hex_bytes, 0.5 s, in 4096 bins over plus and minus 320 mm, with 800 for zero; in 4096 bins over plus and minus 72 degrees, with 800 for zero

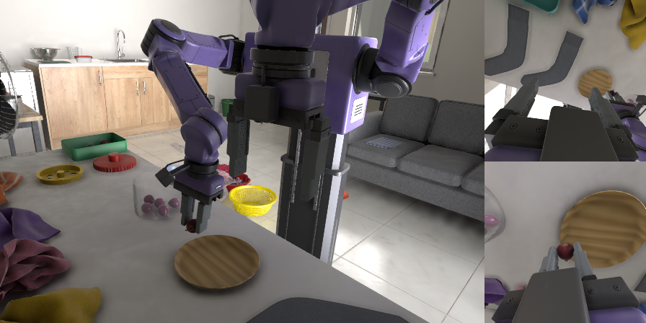R -87 380 632, -11 99 4, 84 12 -53, 31. L 44 160 385, 0 100 0, -81 0 58, 94. Base. Camera 1234, 2 35 94, 100 -5 0

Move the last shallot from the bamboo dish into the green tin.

70B52883A7DF7F1C0BB3B800800800800800800000800800800
